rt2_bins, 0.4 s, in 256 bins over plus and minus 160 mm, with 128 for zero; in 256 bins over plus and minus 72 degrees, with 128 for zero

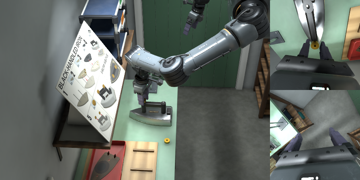R 245 -370 1021, 27 0 -96, -47 -87 -13, 94. L 480 130 928, 0 0 -100, 38 93 0, 36. Base. Camera 325 1468 2178, 11 -74 -66, -99 -9 -6

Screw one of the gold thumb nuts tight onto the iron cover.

0 128 128 128 128 128 128 0 128 128 128 128 128 164 247 128 128 128
